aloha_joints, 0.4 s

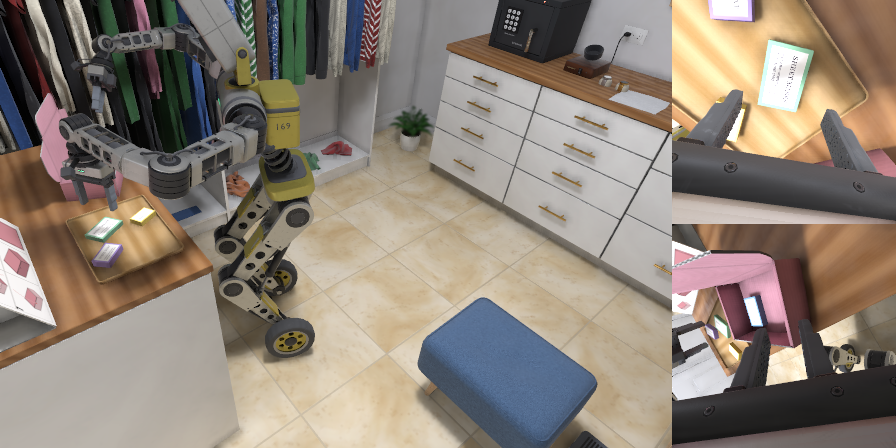R joints 111 61 -103 95 -52 62 33, 500 -201 1008, 22 63 -75, -2 -76 -64, 30. L joints 99 51 -89 99 -87 98 107, 461 257 942, 3 7 -100, 86 -51 -1, 79. Torso joints 329. Base. Camera 140 1350 1676, -23 -74 -63, -96 26 4
[1.727, 0.896, -1.557, 1.730, -1.524, 1.717, 1.863, 0.72, 1.938, 1.060, -1.796, 1.654, -0.916, 1.085, 0.583, 0.27, 0.329, 0.000, 0.000, 0.000]

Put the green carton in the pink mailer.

[1.670, 0.880, -1.670, 1.835, -1.761, 1.648, 1.978, 0.73, 1.940, 1.059, -1.796, 1.653, -0.915, 1.088, 0.584, 0.27, 0.328, 0.000, 0.000, 0.000]
